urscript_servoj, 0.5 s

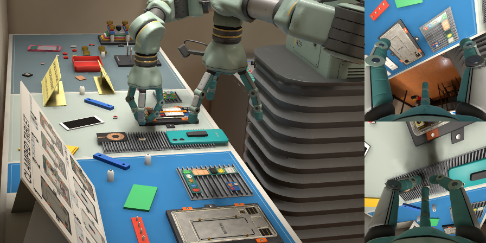R joints 82 25 -90 95 -130 103 86, 511 -85 58, 1 2 -100, -66 75 1, 20, tips 0 -18 146, 16 9 147, -15 9 146. L joints 114 55 -102 120 -110 110 -61, 409 263 221, 0 0 -100, 0 -100 0, 142, tips 0 82 147, 71 -41 147, -71 -41 147. Torso joints 356. Base. Camera 786 1410 696, -23 -89 -39, -97 22 6
servoj([1.4376, 0.4324, -1.5758, 1.6503, -2.2618, 1.8035, 1.5048]) # right
rq_move(219) # right
set_thumb([0.000, -0.018, 0.146]) # right
set_index([0.016, 0.009, 0.147]) # right
set_middle([-0.015, 0.009, 0.146]) # right
servoj([1.9908, 0.9582, -1.7739, 2.0999, -1.9144, 1.9168, -1.0716]) # left
rq_move(0) # left
set_thumb([0.000, 0.082, 0.147]) # left
set_index([0.071, -0.041, 0.147]) # left
set_middle([-0.071, -0.041, 0.147]) # left
set_torso([0.356])
set_base([0.000, 0.000, 0.0000])

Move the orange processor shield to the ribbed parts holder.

servoj([1.4339, 0.7108, -1.5794, 1.8114, -2.2657, 1.8023, 1.5098]) # right
set_middle([-0.016, 0.009, 0.146]) # right
servoj([1.9905, 0.9587, -1.7744, 2.0988, -1.9147, 1.9167, -1.0732]) # left
